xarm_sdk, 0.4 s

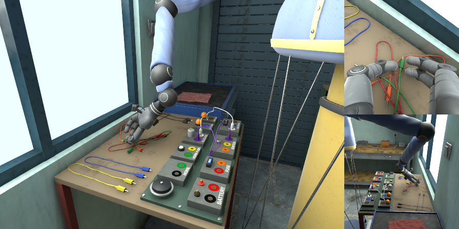R 710 -255 33, 67 -19 -72, -2 -97 24, 18, tips 0 -21 159, 15 20 160, -15 19 160. Base. Camera 600 580 453, -10 -93 -36, -99 10 1
arm.set_servo_cartesian([710.4, -254.5, 32.8, 161.3, -40.6, 11.5])
arm.set_gripper_position(100)
arm.move_thumb(0.0, -21.0, 158.5)
arm.move_index(15.2, 19.6, 160.0)
arm.move_middle(-15.2, 19.3, 159.7)
base.move(0.0, 0.0, 0.0)

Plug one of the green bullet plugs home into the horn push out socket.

arm.set_servo_cartesian([717.9, -256.2, 21.2, 161.0, -40.4, 14.4])
arm.set_gripper_position(99)
arm.move_thumb(0.0, -20.4, 158.9)
arm.move_index(15.2, 19.5, 160.1)
arm.move_middle(-15.2, 19.0, 159.7)
